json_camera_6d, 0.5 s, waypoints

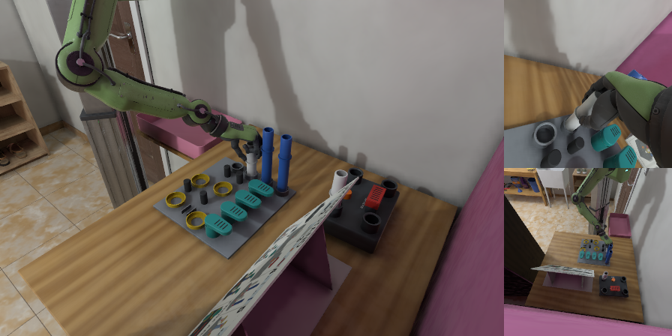R -2 -40 977, 25 74 62, 96 -28 -6, 25, tips 15 25 124, 24 64 126, 6 66 125, -10 40 64. Base. Camera 662, 0 -79 -61
{"arm": {"position": [-0.002, -0.040, 0.977], "rotation": [-0.130, -0.607, 0.784, 0.959, -0.278, -0.055], "gripper": 0.025, "thumb": [0.015, 0.025, 0.124], "index": [0.024, 0.064, 0.126], "middle": [0.006, 0.066, 0.125], "ring": [-0.010, 0.040, 0.064]}, "base": [0.000, 0.000, 0.000]}

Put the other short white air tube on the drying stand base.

{"arm": {"position": [-0.002, -0.056, 0.965], "rotation": [-0.164, -0.599, 0.784, 0.954, -0.298, -0.028], "gripper": 0.010, "thumb": [0.017, 0.045, 0.119], "index": [0.022, 0.053, 0.123], "middle": [0.006, 0.059, 0.122], "ring": [-0.010, 0.040, 0.060]}, "base": [0.000, 0.000, 0.000]}
